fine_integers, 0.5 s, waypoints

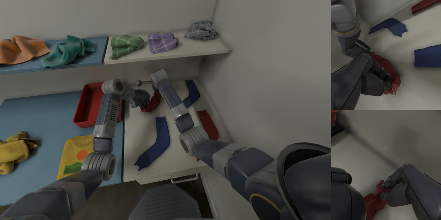R 683 -61 807, 4 0 -100, 100 -4 4, 0, tips 16 38 125, 22 51 126, 5 48 126, -12 47 122, -27 49 109. L 579 19 809, 1 -1 -100, -51 86 -2, 0, tips 15 -39 125, 22 -52 126, 3 -47 125, -12 -47 122, -28 -49 109. Base. Head -10 52. Camera 112 -17 1365, 60 -10 -79, -17 -98 0
68309,-6052,80674,22419,21589,423,0,1589,3773,12458,2196,5052,12576,516,4822,12575,-1246,4688,12203,-2722,4919,10933,57874,1897,80913,-8353,30177,-253,0,1512,-3878,12472,2208,-5152,12606,284,-4685,12481,-1246,-4709,12191,-2806,-4921,10934,0,0,0,-1741,9064

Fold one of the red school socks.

64440,-8418,83074,22330,21658,359,0,2121,7926,10007,1774,2575,11271,493,3541,11789,-1247,4681,12203,-2712,4916,10934,54006,-468,83313,-8343,30210,-225,0,2084,-8106,9985,1791,-2531,11258,559,-3670,11834,-1244,-4785,12188,-2795,-4917,10935,1,36,1,-1720,9029
